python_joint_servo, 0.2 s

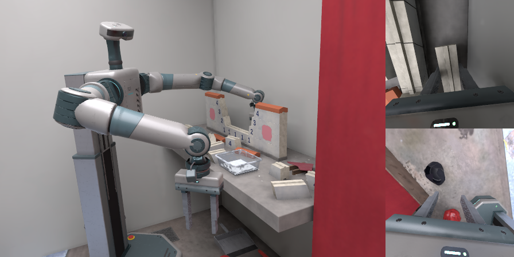R joints 108 73 -127 88 -84 71 113, 541 -608 99, 0 0 -100, -98 18 0, 67. L joints 87 42 -112 52 -81 67 -41, 749 508 44, 6 6 -100, 77 63 9, 50. Torso joints 724. Base. Camera 687 -1363 592, -19 95 -25, 98 18 -6
right.servo_j([1.885, 1.278, -2.208, 1.537, -1.470, 1.239, 1.968])
right.gripper.move(0.067)
left.servo_j([1.522, 0.737, -1.949, 0.905, -1.410, 1.169, -0.722])
left.gripper.move(0.050)
torso.move(0.724)
base.move(0.000, 0.000, 0.000)

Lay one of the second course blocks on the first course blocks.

right.servo_j([1.881, 1.279, -2.209, 1.539, -1.472, 1.233, 1.969])
left.servo_j([1.619, 0.785, -1.963, 0.990, -1.406, 1.230, -0.687])
left.gripper.move(0.040)
torso.move(0.727)
